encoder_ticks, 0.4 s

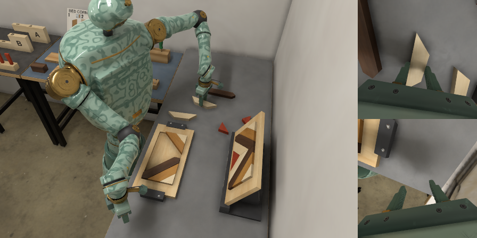R joints 45 -21 48 104 71 150 -1, 425 -362 95, -1 -1 -100, 89 -45 -1, 60. L joints 40 85 -75 127 80 -73 78, 269 375 27, 0 -1 -100, 15 -99 1, 38. Torso joints 394. Base. Camera 867 -592 1063, -43 54 -72, 78 62 0
2557,1806,2592,3232,2861,3750,2042,60,2501,3012,1193,3494,2963,1221,2934,38,394,0,0,2048

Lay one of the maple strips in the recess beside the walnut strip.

2557,1806,2592,3233,2861,3750,2042,60,2513,3031,1206,3519,2992,1200,2939,32,394,0,0,2048
